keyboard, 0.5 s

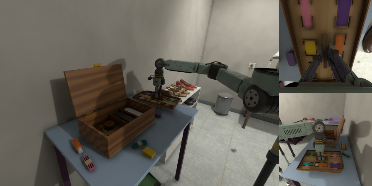R 147 375 926, 0 100 0, 53 0 85, 12. Base. Camera 456, 1 36 93, 100 -3 0

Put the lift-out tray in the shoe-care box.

> d2 r77 s61 k1 q28 j1 x12
